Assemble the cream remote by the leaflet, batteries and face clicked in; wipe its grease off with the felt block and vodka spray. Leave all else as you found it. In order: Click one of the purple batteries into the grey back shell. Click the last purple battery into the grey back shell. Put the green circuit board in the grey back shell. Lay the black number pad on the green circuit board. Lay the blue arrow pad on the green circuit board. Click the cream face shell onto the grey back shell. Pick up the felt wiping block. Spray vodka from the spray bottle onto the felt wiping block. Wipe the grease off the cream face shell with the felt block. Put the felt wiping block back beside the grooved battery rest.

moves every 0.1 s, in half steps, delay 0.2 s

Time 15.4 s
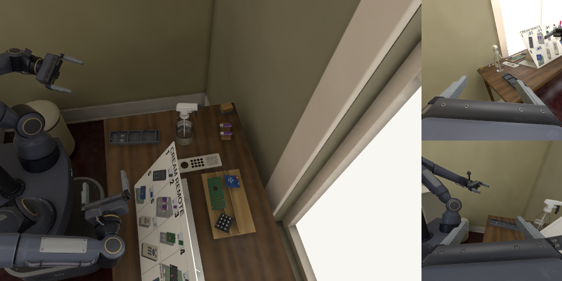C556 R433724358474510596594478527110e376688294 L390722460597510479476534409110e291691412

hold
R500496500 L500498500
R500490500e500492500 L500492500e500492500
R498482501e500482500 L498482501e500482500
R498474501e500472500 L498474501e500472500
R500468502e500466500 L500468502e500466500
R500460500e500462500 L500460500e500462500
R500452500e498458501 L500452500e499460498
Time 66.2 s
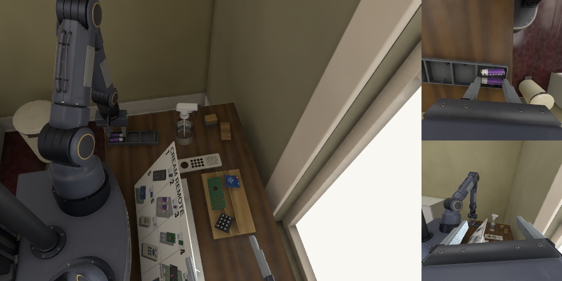C556 R514648286474510596593478528110e457612222 L424764426500600500400500492049e424627425

hold
L500504500
L500508500
hold
hold
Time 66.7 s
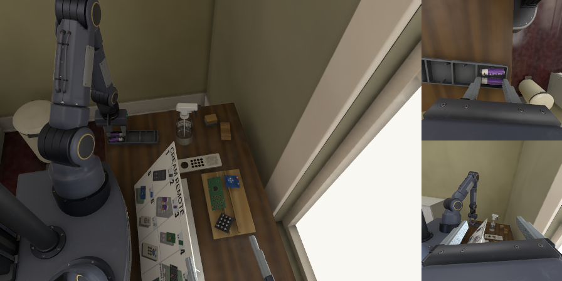C556 R514648286474510596593478528110e457612222 L424765426500600500400500493049e424628426

hold
L499500499
L499500499500500500510
L499500499500500500509
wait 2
L499498499
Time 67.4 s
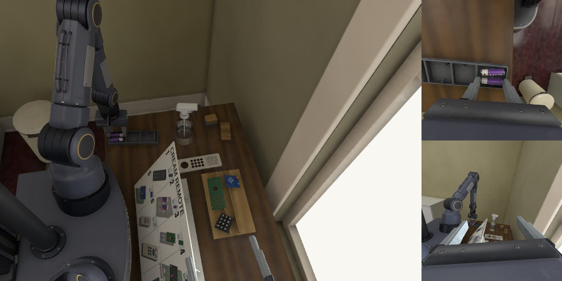C556 R514648286474510596593478528110e457612222 L424765426500600500400500492058e424628426

L497492494
L496486490
L498488480
L500496473
L501506477
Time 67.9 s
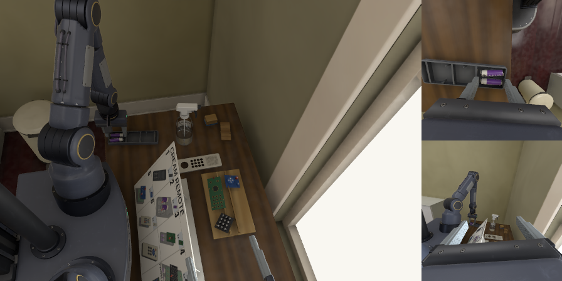C556 R514648286474510596593478528110e457612222 L424763424500600500400500493058e424626424

L501512486
L500510494
hold
L497500500
hold
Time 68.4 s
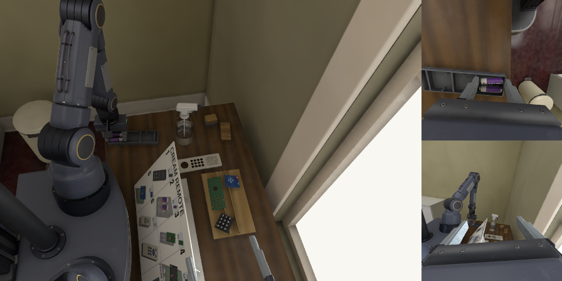C556 R514648286474510596593478528110e457612222 L425765421500600500400500492058e426628426

L499498499500500500480
hold
hold
L497500500
hold
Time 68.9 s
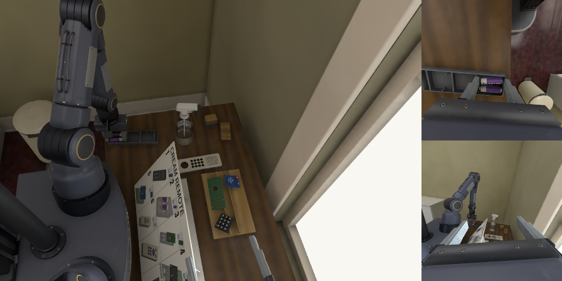C556 R514648286474510596593478528110e457612222 L425765420500600500400500492049e426628426

hold
hold
L500496500
L500492500
L499492499
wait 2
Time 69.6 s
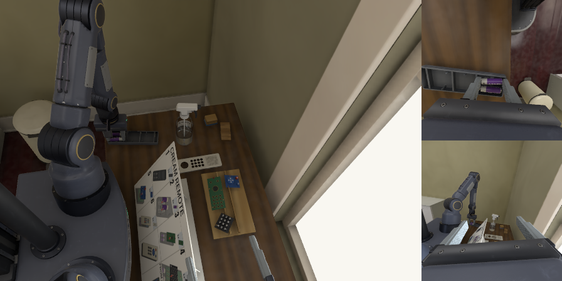C556 R514648286474510596593478528110e457612222 L425764420500600500400500492049e426627425

hold
L499504501
L500508500
L499508499500508500500
L499502499500516500500
L499502499499518499500
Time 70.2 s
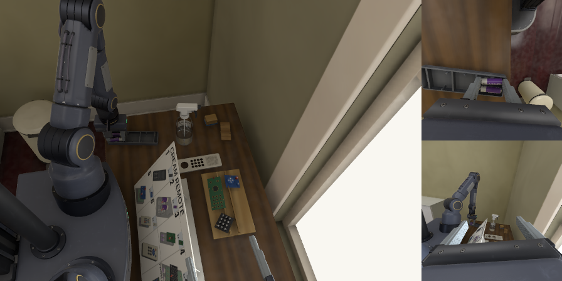C556 R514647286474510596593478528110e457612222 L425765421500600500400500494049e426628426

L499502501499518499500
L499502501501512499500
hold
hold
L499508499
